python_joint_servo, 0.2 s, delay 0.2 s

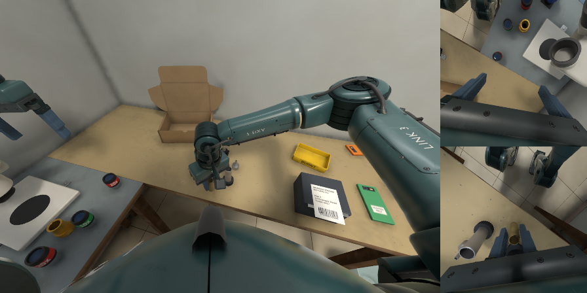R joints 92 12 -107 104 -91 73 -120, 366 14 37, -1 1 -100, -52 85 1, 26. L joints -21 116 24 98 114 -88 18, 408 431 243, 0 0 -100, 0 100 0, 110. Torso joints 311. Base. Head -3 46. Camera 110 -4 480, 70 -3 -72, -5 -100 0
right.servo_j([1.609, 0.209, -1.868, 1.810, -1.592, 1.275, -2.090])
right.gripper.move(0.026)
left.servo_j([-0.360, 2.017, 0.427, 1.715, 1.986, -1.542, 0.312])
left.gripper.move(0.110)
torso.move(0.311)
base.move(0.000, 0.000, 0.000)
head.move(-0.049, 0.798)

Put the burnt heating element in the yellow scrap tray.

right.servo_j([1.625, 0.214, -1.853, 1.819, -1.574, 1.290, -2.056])
right.gripper.move(0.030)
